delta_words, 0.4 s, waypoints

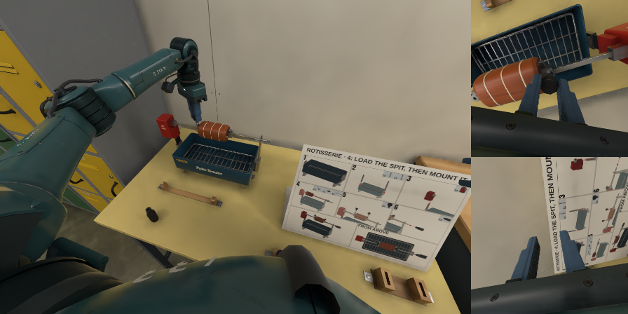R 428 232 200, 9 65 76, -7 76 -64, 30. L -145 328 555, 0 100 0, -66 0 75, 23. Base. Head 18 44. Camera 593, 0 69 72, 100 0 0

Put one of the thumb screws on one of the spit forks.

R up 1 open 1 L down 6 close 23 B500500500 E500500
